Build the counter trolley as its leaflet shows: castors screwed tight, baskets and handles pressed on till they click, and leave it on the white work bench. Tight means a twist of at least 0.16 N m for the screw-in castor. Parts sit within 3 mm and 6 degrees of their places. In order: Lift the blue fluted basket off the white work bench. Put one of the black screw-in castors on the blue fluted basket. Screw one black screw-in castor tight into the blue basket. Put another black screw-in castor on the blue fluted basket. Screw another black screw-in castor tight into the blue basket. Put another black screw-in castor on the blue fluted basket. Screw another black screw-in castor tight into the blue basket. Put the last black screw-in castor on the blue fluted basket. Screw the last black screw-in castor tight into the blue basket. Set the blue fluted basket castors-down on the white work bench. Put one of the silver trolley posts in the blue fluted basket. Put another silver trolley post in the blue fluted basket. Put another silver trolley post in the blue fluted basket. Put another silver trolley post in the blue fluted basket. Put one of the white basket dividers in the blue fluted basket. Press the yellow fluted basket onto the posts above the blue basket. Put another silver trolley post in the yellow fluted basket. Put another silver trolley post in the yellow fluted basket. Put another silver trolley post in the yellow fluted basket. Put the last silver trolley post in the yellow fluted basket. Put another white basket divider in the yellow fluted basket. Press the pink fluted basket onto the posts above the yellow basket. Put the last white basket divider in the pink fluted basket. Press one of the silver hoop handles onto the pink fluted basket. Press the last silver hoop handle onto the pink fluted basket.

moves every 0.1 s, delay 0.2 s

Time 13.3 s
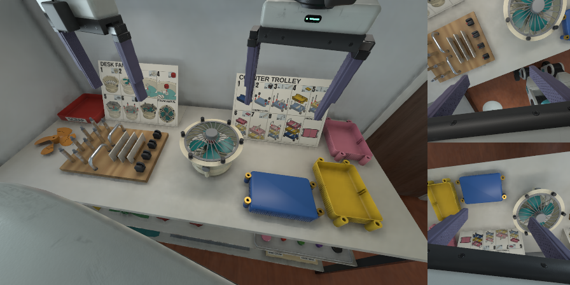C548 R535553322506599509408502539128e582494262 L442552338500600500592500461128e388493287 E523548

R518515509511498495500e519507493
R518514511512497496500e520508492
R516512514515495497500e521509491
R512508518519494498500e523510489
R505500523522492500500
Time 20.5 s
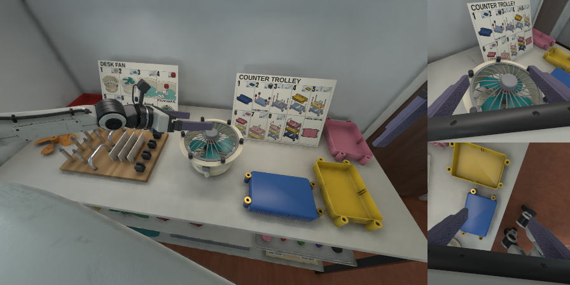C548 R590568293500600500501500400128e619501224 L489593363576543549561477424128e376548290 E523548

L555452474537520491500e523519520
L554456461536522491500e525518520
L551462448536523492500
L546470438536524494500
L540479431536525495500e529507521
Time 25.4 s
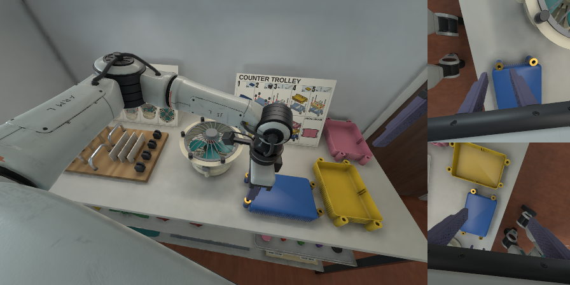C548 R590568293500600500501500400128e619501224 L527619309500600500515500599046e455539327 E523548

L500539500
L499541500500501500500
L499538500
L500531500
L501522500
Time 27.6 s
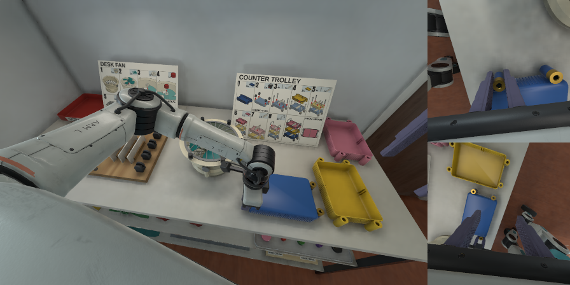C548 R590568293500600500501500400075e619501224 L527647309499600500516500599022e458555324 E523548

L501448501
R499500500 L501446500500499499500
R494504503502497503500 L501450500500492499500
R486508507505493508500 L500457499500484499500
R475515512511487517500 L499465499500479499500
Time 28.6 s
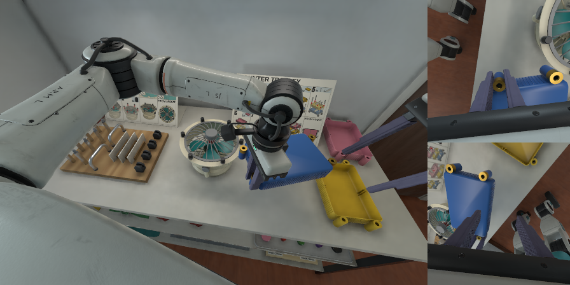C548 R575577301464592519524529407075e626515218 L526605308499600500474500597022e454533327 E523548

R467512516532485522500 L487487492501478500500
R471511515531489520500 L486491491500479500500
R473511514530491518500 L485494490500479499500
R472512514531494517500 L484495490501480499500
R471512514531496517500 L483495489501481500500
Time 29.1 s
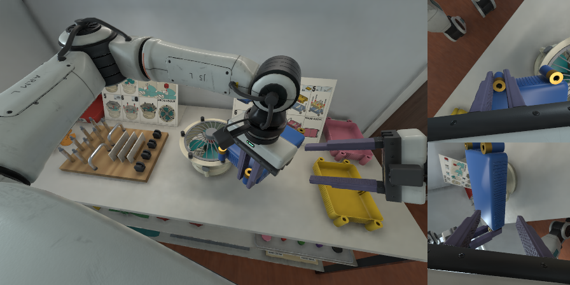C548 R555584310422547541524583450075e630539212 L519596303499600499433500574022e448527327 E523548

R477511511525498514500 L485496490501484500500
R484508508517500509500 L489497492501489500500
R490504505510501505500 L494498495501494500500
hold
L500499501
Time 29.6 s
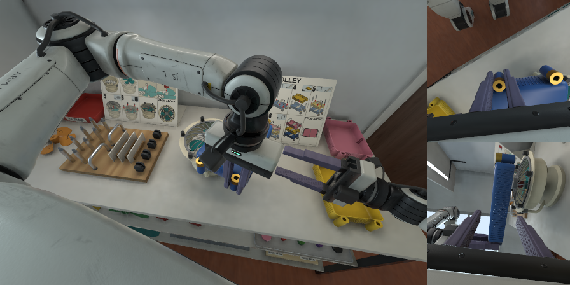C548 R542590316412503547502600497075e623565216 L511594298500600499412501548022e442526327 E523548

hold
hold
R496501501 L500499500502500500500
R491501504500499500500
R481501509499499500500
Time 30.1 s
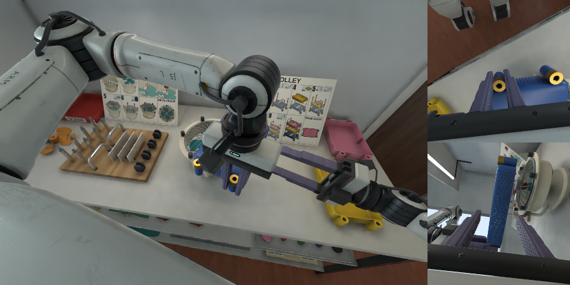C548 R541590317412500547500600500075e622567216 L510594298500600499412500547022e441526327 E523548

R472500515
R470500516e491503523
R472501515e490503522
R478500512e491505516
R484501508
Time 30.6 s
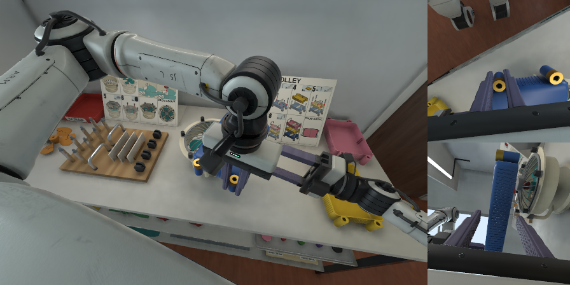C548 R530591322411500546500600499075e619570225 L510594297500600500412500547022e442525327 E523548

R492500504
R497500501
hold
hold
R500500500500500500460
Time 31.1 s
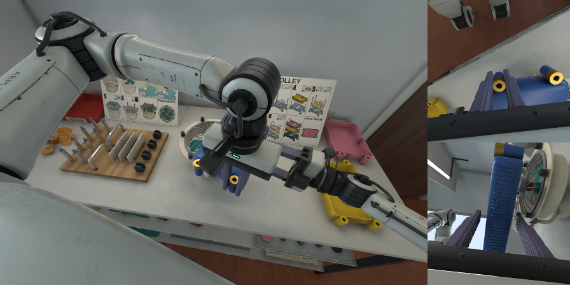C548 R523591326411500546500600499075e616572230 L510594297500600500412500547022e441526327 E523548

R500500500500500500460
R500500500500500500460
R500500500500500500460
R500500500500500500490 L500499501
R500500500500500500490 L500499501502500500500
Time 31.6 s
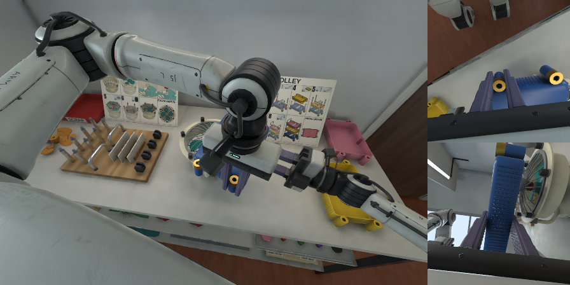C548 R523591326411500546500600499044e616572230 L510594297500600499412500547022e441526327 E523548

R500500499500500500490
hold
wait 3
L500500501500500500524
hold
hold
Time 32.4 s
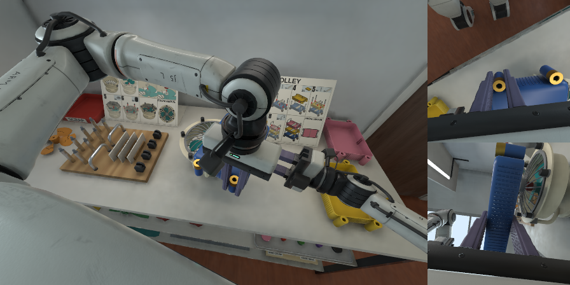C548 R523591326412500547500600499044e616572230 L510595298500600499412500547022e441526327 E523548

hold
hold
hold
L500498499
L500491499
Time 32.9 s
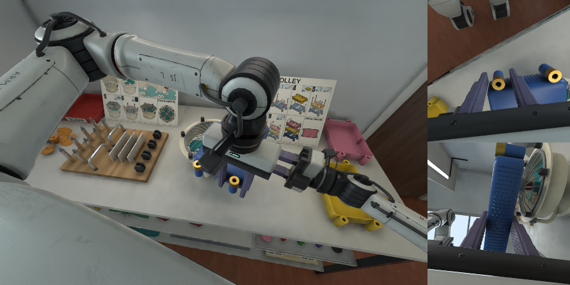C548 R523591326411501546500600499044e616572230 L510594298500600500412500547046e441526327 E523548

L500480499
L500467500
L496460504500498500500
R500499500 L486466515500492500500
R500499500500500500500 L477478526500486500500
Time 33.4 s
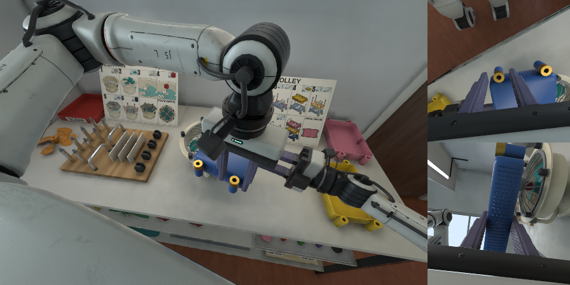C548 R523591326411501546500600499044e616572230 L510583298500600500412500547046e441521326 E523548

L470495534500483501500
R499500499 L467508538500481501500
R495502494500499501500 L466515538500479500500
R489505485501498501500 L466516537500479500500
R481509473501496501500 L468517536501479501500e469507490
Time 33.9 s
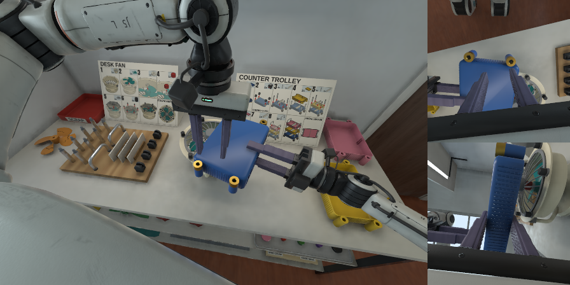C548 R522592326411501546501600499044e616572230 L496578314500600499402500519046e424520324 E523548

R474512465501494501500 L470517534501479501500
R468513462500493501500 L471517533501479500500
R467508465500492500500 L471518533501478500500
R471491478501493500500 L472518532501478501500
R479479489501494501500 L473518531500479501500
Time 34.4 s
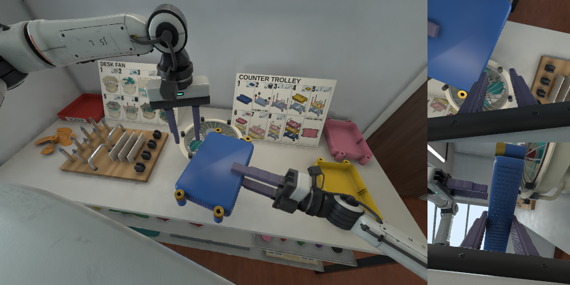C548 R509597309407501538501600499044e615576226 L478588334500600500403500478046e406526319 E523548

R490482493500496501500 L473518532501479500500
R499490493500498501500 L472518532501479500500
L472518531501479500500
L473519531501479500500
L472520533501479500500
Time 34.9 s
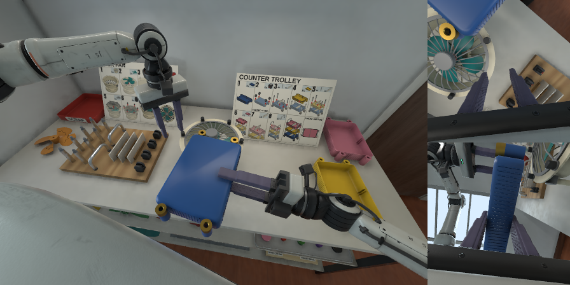C548 R502591303405501531501600500044e616574229 L463598351500600500420500440046e398531314 E523548

L472520533501478501500
L471521533501478501500e503504502
L470522535501479500500e504504503
L470523535501480500500
L470525534501481500500
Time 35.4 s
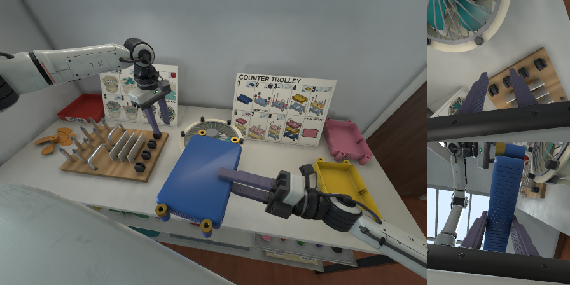C548 R502591303405501531501600500044e616574228 L447609370500600500451500413046e397535314 E523548

L472526533501482500500
L477525528501485500500
L485520519501490500500
L493513510501494500500
hold
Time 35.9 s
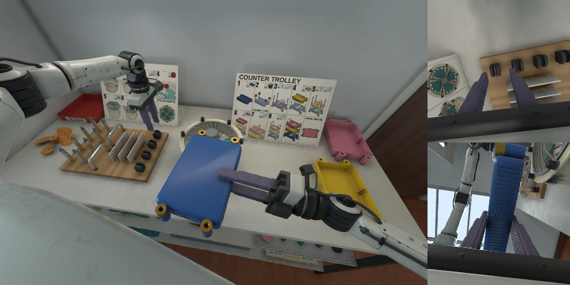C548 R502591303405501531501600499044e616574228 L432623387500600500482500402046e404540318 E523548

L501501501
hold
hold
L500507500
L500516501
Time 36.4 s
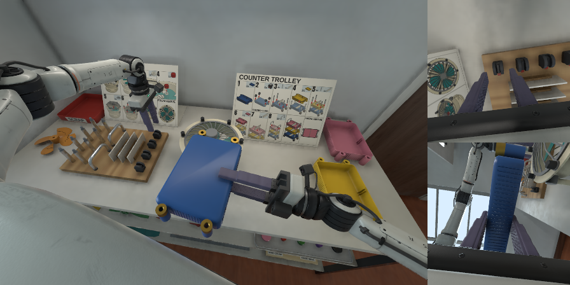C548 R502591303405501531501600500044e616574228 L431625388500600500486500401046e406542319 E523548

L501527501
L501532501
L501527500
L500518500
L500509500
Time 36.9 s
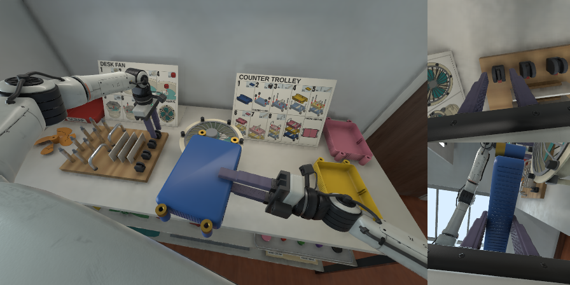C548 R502591303405501531501600499044e616574228 L431638389500600500486500401046e409547320 E523548

hold
hold
hold
L500500500500500500470
hold
L500500500
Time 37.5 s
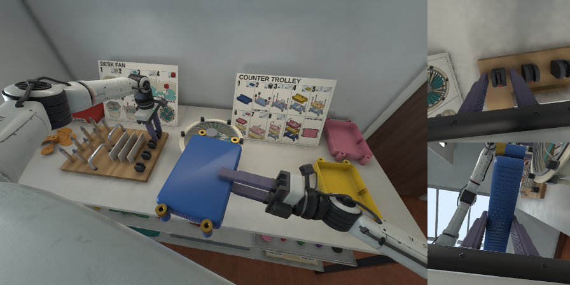C548 R502591303405501531501600500044e616574228 L431641389500600500486500401046e411549320 E523548

hold
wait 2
L500498500
L500493500
L501484500
L505471496
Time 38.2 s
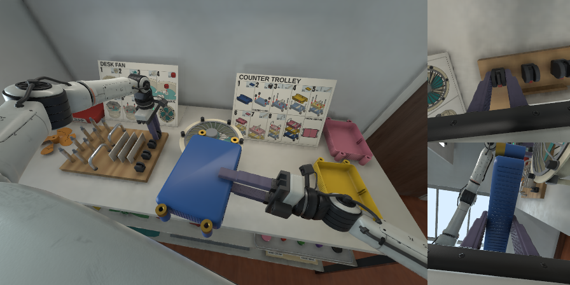C548 R502591303405501531501600500044e616574228 L431641389500600500486500401027e411549320 E523548

L510461492500501500500
L518458487500502500500
L525459482499503500500
L529462479e494481498
L531464478499502500500
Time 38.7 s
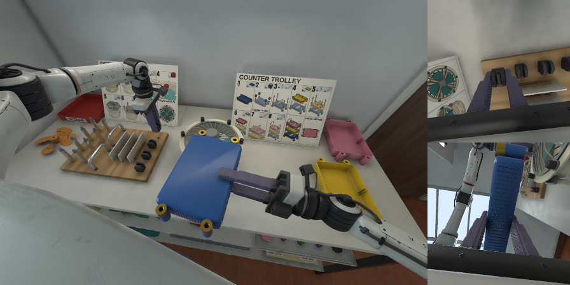C548 R502591303405501531501600500044e616574228 L436625386500600501484501401027e405542318 E523548

L533466476499503500500
L534468476499503500500
L535469476499503500500
L536470475499503500500
L536471474499503499500
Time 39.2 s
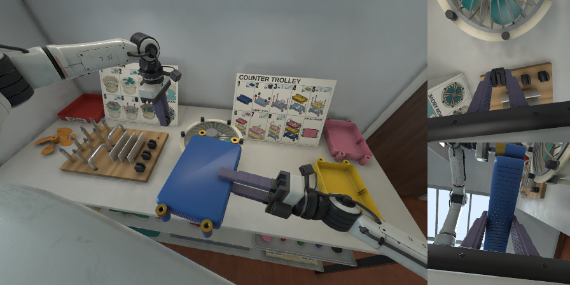C548 R502591303405501531501600500044e616574228 L453605373500600501479501402027e403533317 E523548

L536472474499502499500
L537472474499503500500
L537473474499503500500e520485507
L537473474500503500500
L536473474500503500500
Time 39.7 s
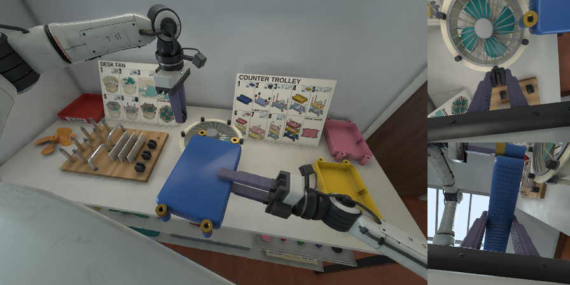C548 R502591303405501531501600500044e616574228 L473589359500600500474500403027e409528320 E523548

L537474474
L538475474499502499500
L538475474499503499500
L537476474
L537479474500502500500e532482500
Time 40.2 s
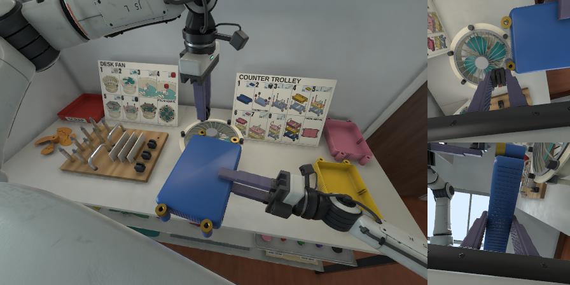C548 R502591303405501531501600500044e616574228 L494574345500600500469500405027e423519324 E523548

L534483475500502500500e529476496
L525492482e521483496
L515500490500501499500e511494498
R499499500 L506502496
hold
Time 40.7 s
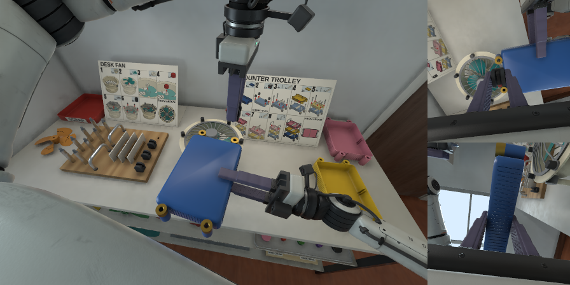C548 R502591303405501531501600500044e615574229 L512564332500600500466500406027e439509323 E523548

L500500500
hold
L500501500
L500506500
L500513500
L500521501499500500500
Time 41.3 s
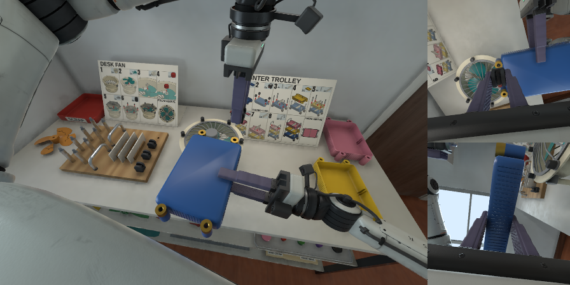C548 R502591303405501531501600500044e616574228 L514565331501600500466500406027e440509323 E523548

L500526501
L500525500
L500521500
L500515500
L500510500
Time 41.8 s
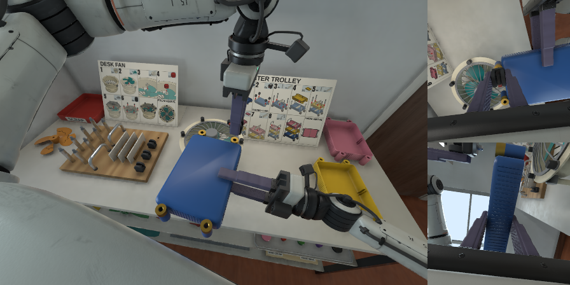C548 R502591303405501531501600499044e616574228 L514576331501600499466499406027e439514325 E523548

L500507500
L500505500
hold
R500497500501499501500 L500502500501503500500
R502497499502497501500 L500501500501522499500
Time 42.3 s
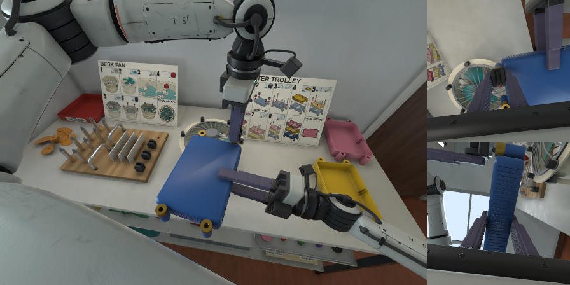C548 R502591303405501531501600499044e616574228 L514582331501600498466499406027e439517325 E523548

R505497498502495501500 L500501500501542499500
R506498498501493501500 L500502500501551499500
R506498498501493501500 L500502500501552499500
R506498498501494501500 L501501500501553499500
R506498498501494501500 L501501500501553499500
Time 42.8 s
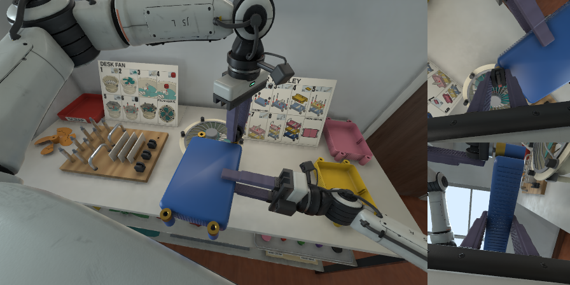C548 R504591303403501524500600499044e616572230 L514582331501600498423500436027e439519326 E523548

R506498498501493501500 L500502500501553499500
R505498499501493501500 L500502500501553499500
R505498499501494501500 L500502500501553499500e501503501
R506498498501494500500 L501502499501553499500
R506498499502493500500 L501501499501552499500
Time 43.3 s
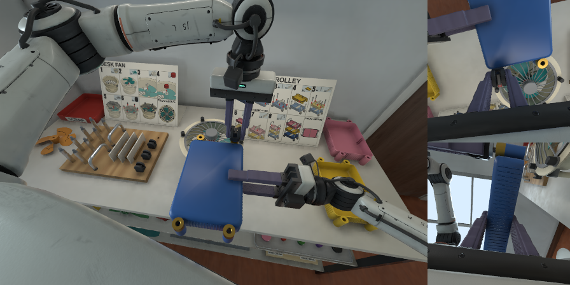C548 R508591302401501511500600499044e615570234 L514582331501600498404501530027e439522326 E523548

R506498499502493501500 L500502500501552500500
R506498499501493501500 L500502499501553500500
R506498499501493501500 L500502499501553500500
R505498500501494500500 L500502500501553500500
R505498501501494500500 L500502500501553500500
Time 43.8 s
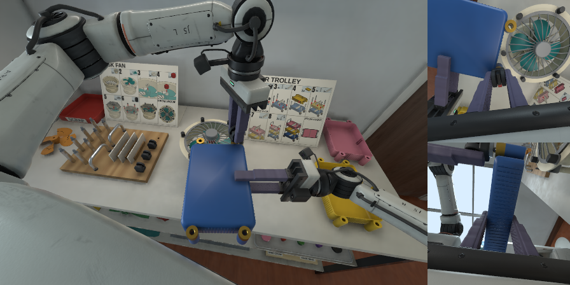C548 R512592301400500499500600499044e613569238 L514582331501600498473502596027e439525327 E523548

R506498500501493501500 L500502499501553500500
R506498500501493501500 L500502499501553500500
R506498501501494500500 L500502500501553500500e501501500
R505498501501494501500 L500502500501553500500
R505498502501493501500 L500501500501553500500
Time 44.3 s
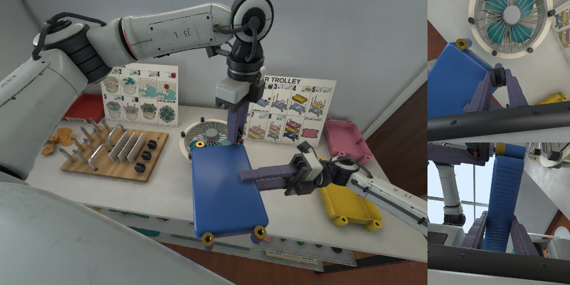C548 R515592301401500487500600499044e610568244 L514582331501600499566500575027e439527327 E523548

R506498502501493501500 L500500500501553500500
R506498501500493501500 L500500499501553500500
R506499501500494501500 L500500499500552500500
R506499502500494500500 L500499500501552500500
R506500502500494500500 L500498500501553499500
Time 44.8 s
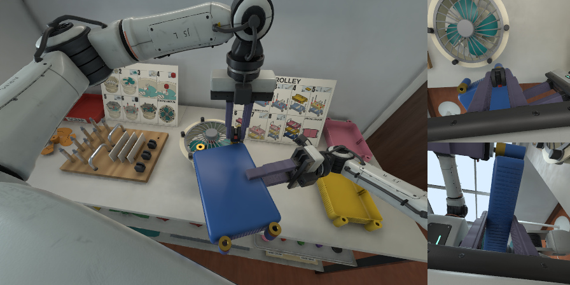C548 R519591301403500474500600499044e606567251 L514582331501600499599499485027e440528327 E523548

R505500502500494500500 L500498500500553500500
R505501502500494501500 L500498500500549500500
R504501501 L501499499500530500500
R501501500 L501499499500510499500
hold
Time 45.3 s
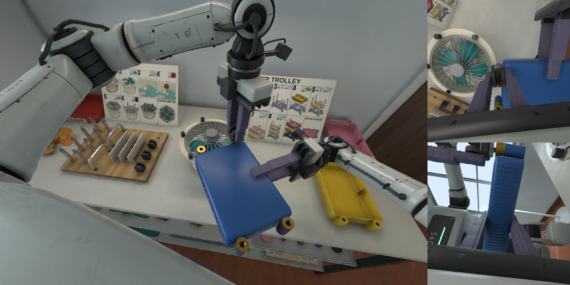C548 R522591302407500463500600500044e599566258 L514581331500600499542499409027e440530327 E523548

hold
R500500500499500500500 L500499500499500500525
hold
hold
hold
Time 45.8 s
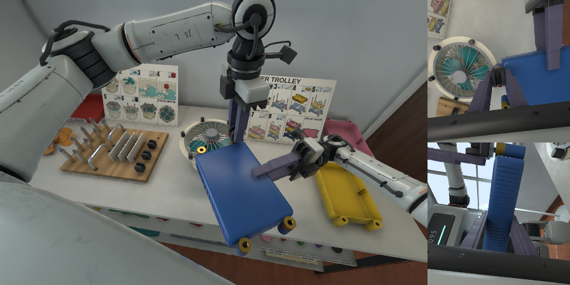C548 R523591302408500462500600500044e599566258 L514581331500600500534499406027e440530327 E523548

hold
hold
R499499500 L500501500500496500500
R497499499500503501500 L500502500500476500500e499498500
R494499498500506501500 L500503499500455500500
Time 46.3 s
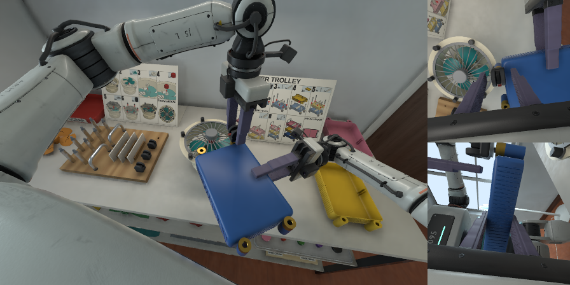C548 R523591302408500462501600500044e599566258 L514581331501600499534499406052e440530327 E523548

R493499498500507501500 L500502499500446500500
R493499498500507501500 L500501500499444500500
R494499499500507501500 L500500500499444500500e499493499
R494499499500506501500e511500489 L500499500500444501500
R493499499500506501500 L501499500500443501500
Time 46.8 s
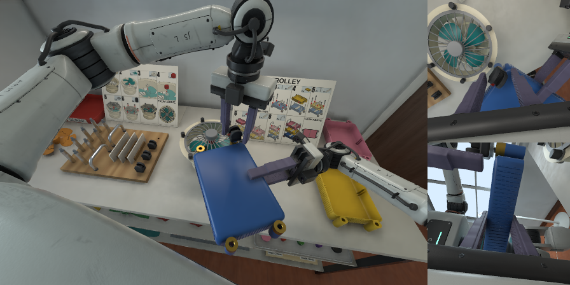C548 R519592302404500472500600500044e604567252 L514582331501600499591499458052e440530327 E523548

R493499499500507500500 L501500500499444500500
R493499499500507500500 L500500500500444500500
R493499499500506501500 L500499500500444500500
R493499499500506501500 L500500499500444500500
R493499500500507501500 L500501500499444500500
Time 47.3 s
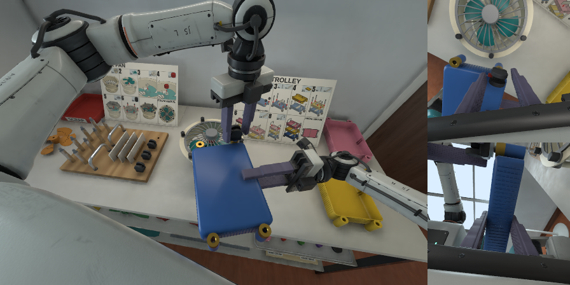C548 R516591301401501485501600500044e610567246 L514582331501600499580500560052e440526327 E523548

R493499500500507501500 L500500500499444500500
R493500500500506501500 L500499501500444501500
R493499500500506501500 L500500501500444501500
R493499500500507501500 L500500500500444500500
R493499501501507501500 L500500500500444500500e499493499
